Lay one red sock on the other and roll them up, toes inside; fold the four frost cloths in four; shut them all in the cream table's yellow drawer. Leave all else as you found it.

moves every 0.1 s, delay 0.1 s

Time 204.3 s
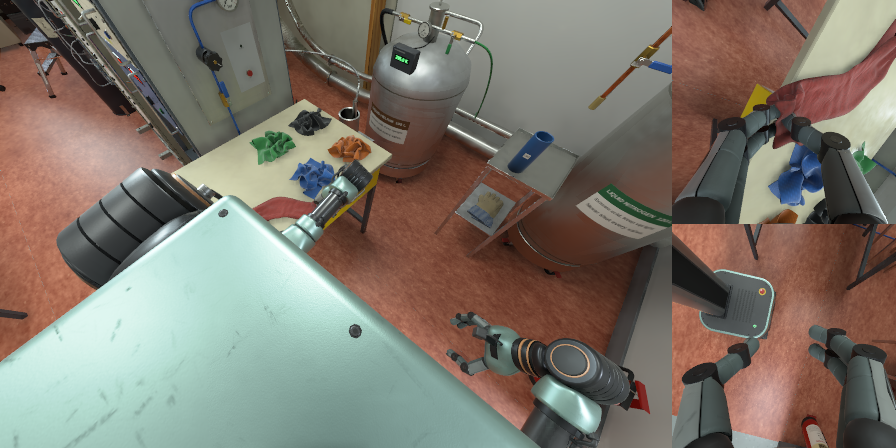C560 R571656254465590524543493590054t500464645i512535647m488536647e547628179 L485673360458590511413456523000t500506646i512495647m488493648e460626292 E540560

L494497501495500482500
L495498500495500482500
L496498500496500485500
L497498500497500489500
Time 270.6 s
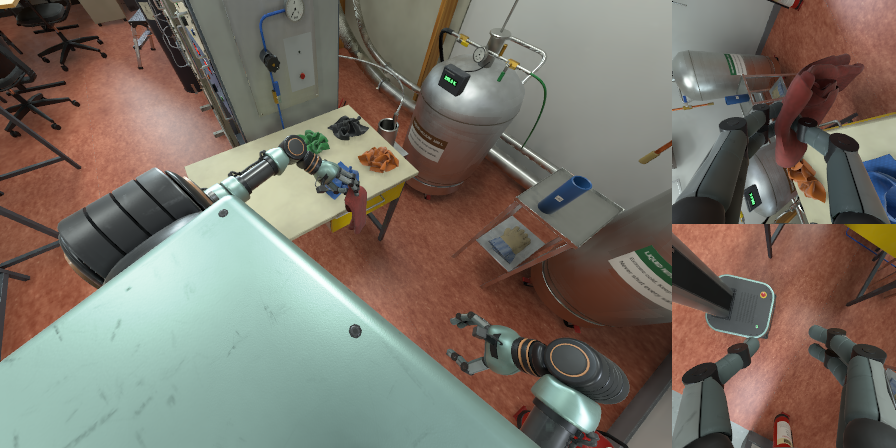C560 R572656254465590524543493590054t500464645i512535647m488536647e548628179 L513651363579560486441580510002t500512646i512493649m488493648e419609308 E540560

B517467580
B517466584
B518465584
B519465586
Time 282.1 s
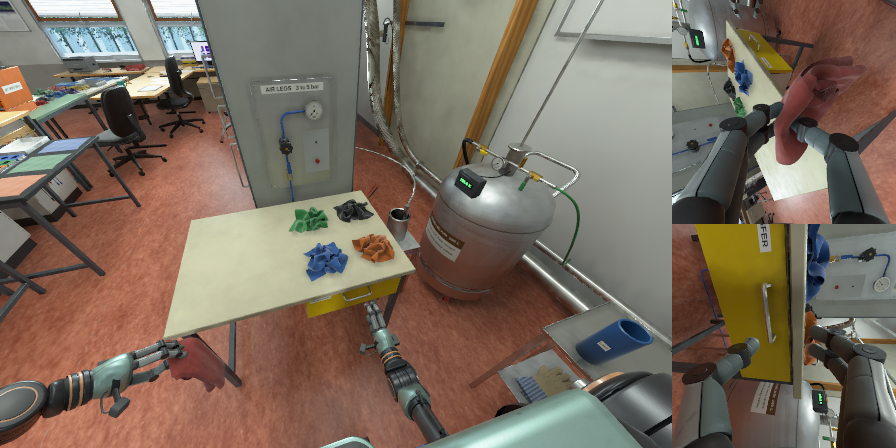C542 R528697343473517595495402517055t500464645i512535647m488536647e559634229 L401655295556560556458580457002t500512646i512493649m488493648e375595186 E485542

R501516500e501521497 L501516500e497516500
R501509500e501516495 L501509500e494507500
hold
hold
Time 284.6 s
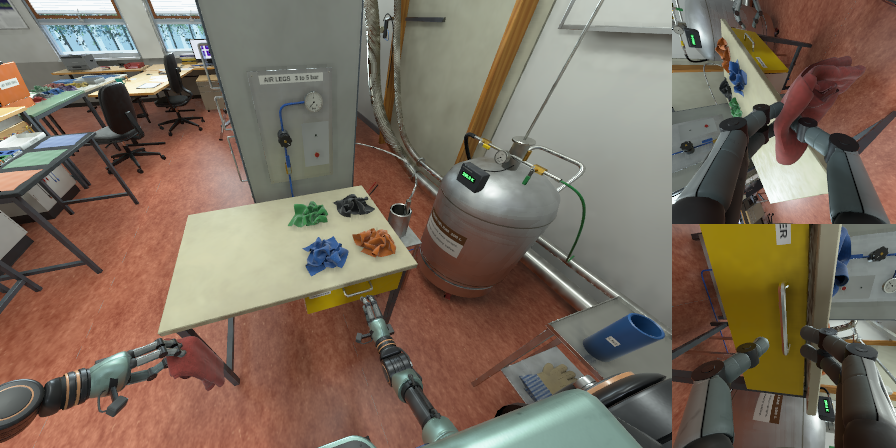C542 R525698353472517595495401516032t500475645i512525646m488525646e557636238 L401653295556560556458580457002t500512646i512493649m488493648e374594186 E485542

R494505522t500502500i500499500m500498500
R494504522500499500500t500497501m500502501
R494503522
R495502518t500496501i500502501
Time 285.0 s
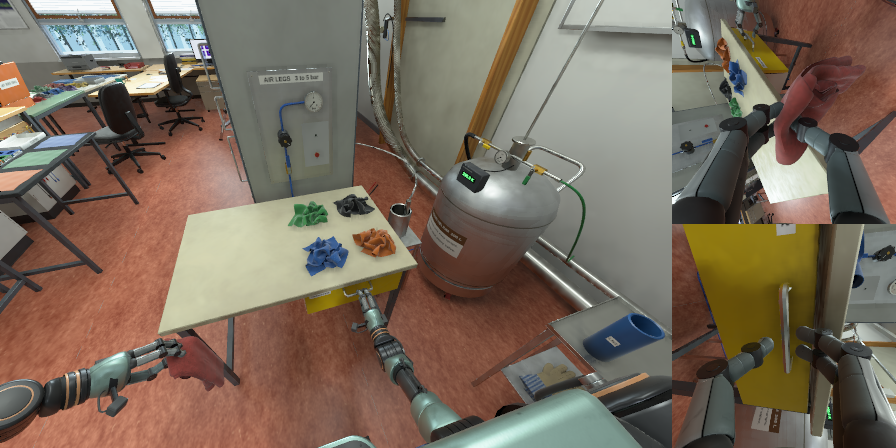C542 R522700363472517594495401516026t500479644i512522646m488521646e554636250 L401653295556560556458580457002t500512646i512493649m488493648e374594186 E485542

R496501512t500498501
R498500506
hold
hold
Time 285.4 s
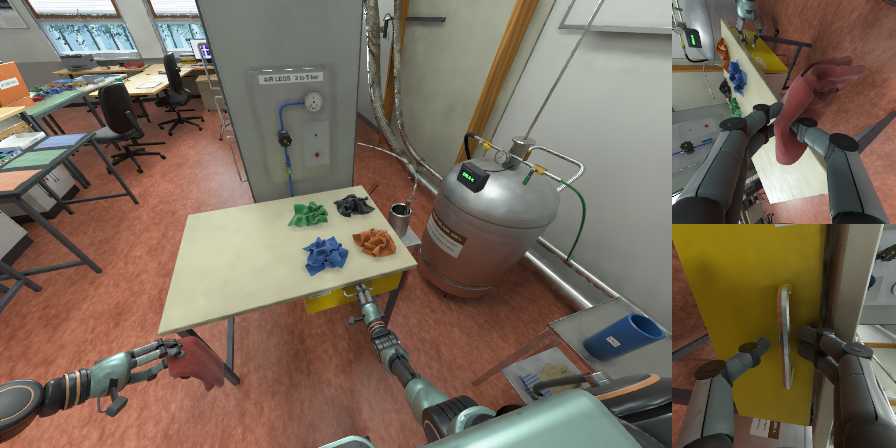C542 R521701367472517594495401516030t500476646i512523647m488523646e552635257 L401653295556560556458580457002t500512646i512493649m488493648e374593186 E485542

hold
hold
hold
R502500500
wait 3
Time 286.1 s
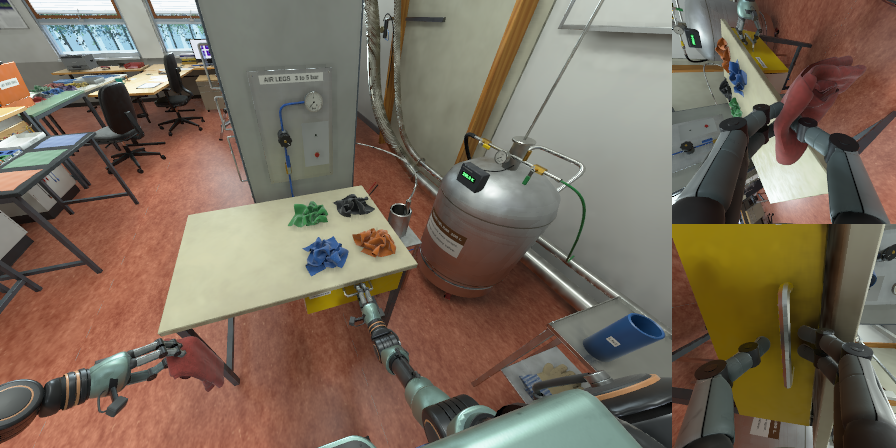C542 R521701367472517594495401516030t500476646i512523647m488523646e552635257 L401653295556560556458580457002t500512646i512493649m488493648e374593186 E485542

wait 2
Rt500505500i500495500m500495500
hold
Rt500505500i500495500m500495500
Rt500505500i500495500m500495500
Rt500505500i500495500m500495500
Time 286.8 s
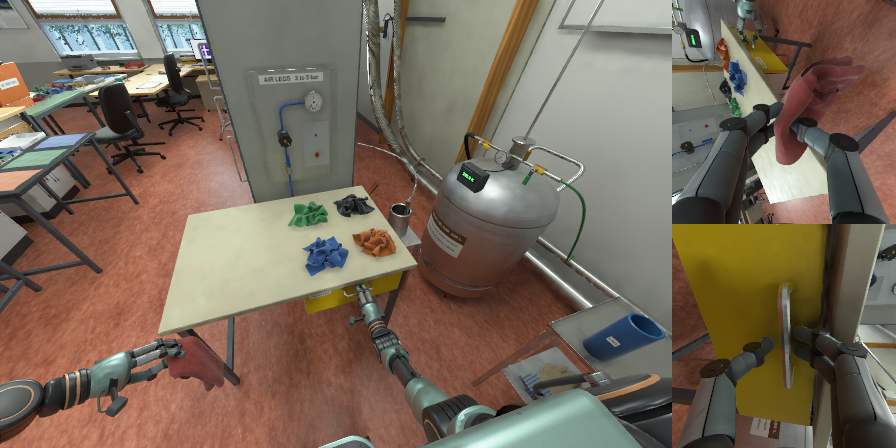C542 R521701367472517594495401516020t500481646i512518647m488518647e552635257 L401653295556560556458580457002t500512646i512493649m488493648e374593186 E485542

Rt500505500i500495500m500495500
Rt500505500i500495500m500495500
Rt500505500i500495500m500495500
Rt500505500i500495500m500495500
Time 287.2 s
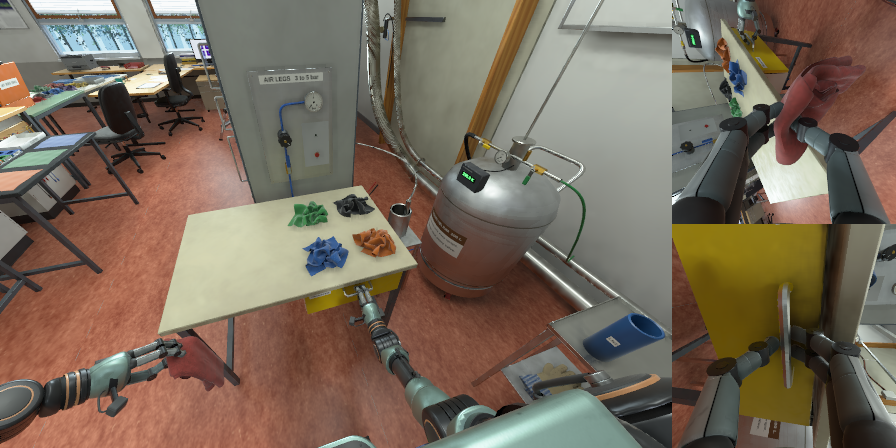C542 R521701367472517594495401516008t500487646i512512647m488512647e552635257 L401653295556560556458580457002t500512646i512493649m488493648e374593186 E485542

Rt500505500i500495500m500495500
Rt500505500i500495500m500495500
Rt500502499i500498499m500498499
Rt500509496i500493497m500493497
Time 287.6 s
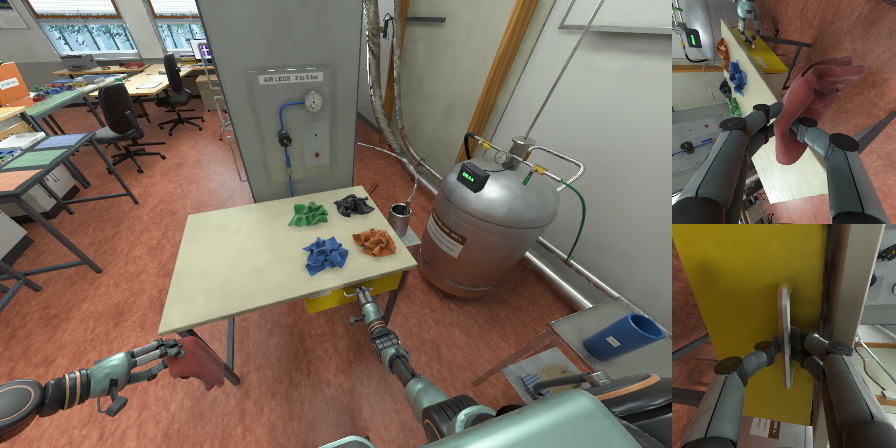C542 R521701367472517594495401516000t500493646i512507647m488507647e552635257 L401653295556560556458580457002t500512646i512493649m488493648e374593186 E485542

Rt500517491i500487494m500487494
Rt500522487i500482491m500483491
Ri500484492m500484492
hold
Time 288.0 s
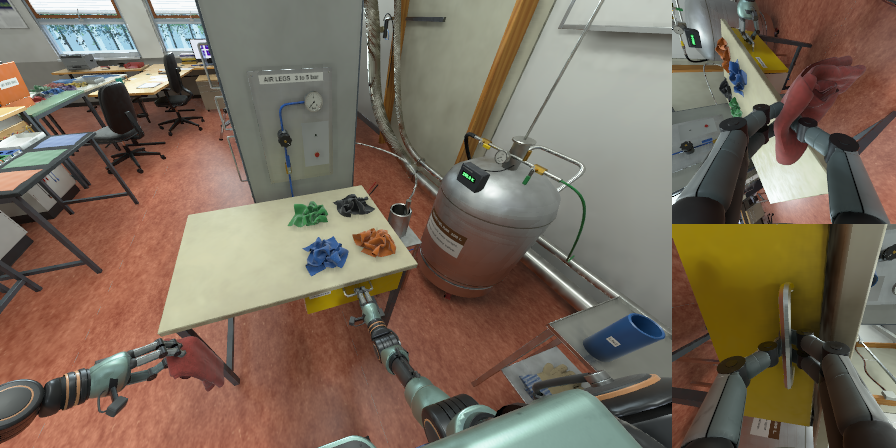C542 R521701367472517594495401516000t500497643i512502645m488503645e552635257 L401653295556560556458580457002t500512646i512493649m488493648e374593186 E485542

R502498495
R504498489
R506498481
R509498472
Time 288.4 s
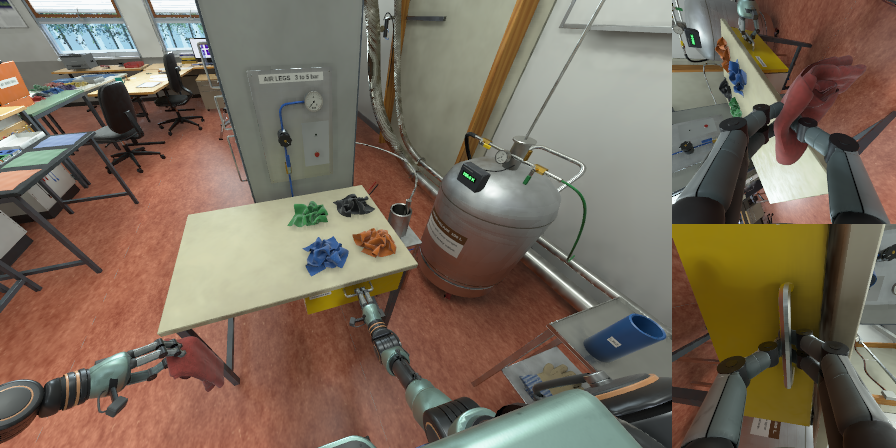C543 R521701365472517594495401516000t500497643i512502645m488502645e552635255 L401653295556560556458580457002t500512646i512493649m488493648e374593185 E485542

R511498466
R512499464
R512499466
R511499467
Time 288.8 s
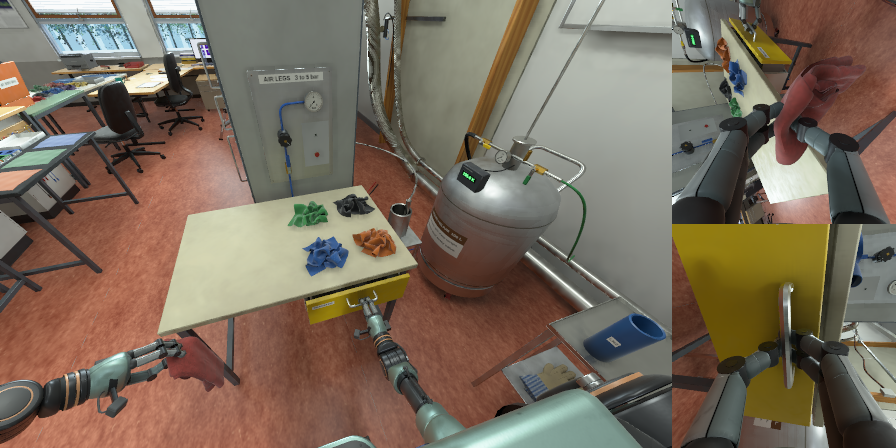C543 R525701355472517594495402516000t500497643i512502645m488502645e555637244 L401653295556560556457580457002t500512646i512493649m488493648e373593186 E485542

R511499467
R512499466
R512499466
R512499467
